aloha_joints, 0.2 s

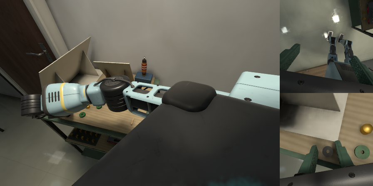R joints 90 -4 -89 47 -136 80 91, 655 -40 56, 45 -29 -85, -55 -83 0, 38. L joints 151 59 -91 131 -47 102 -103, 260 240 388, 0 0 -100, 0 -100 0, 110. Torso joints 481. Base. Head -46 46. Camera 116 -58 555, 49 -50 -71, -72 -70 0
[2.640, 1.034, -1.585, 2.293, -0.816, 1.783, -1.802, 1.00, 1.579, -0.073, -1.548, 0.813, -2.367, 1.394, 1.584, 0.35, 0.481, 0.000, 0.000, 0.000, -0.800, 0.795]

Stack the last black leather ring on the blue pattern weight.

[2.639, 1.033, -1.585, 2.293, -0.816, 1.783, -1.802, 1.00, 1.573, -0.083, -1.551, 0.800, -2.368, 1.382, 1.578, 0.35, 0.482, 0.000, 0.000, 0.000, -0.800, 0.795]
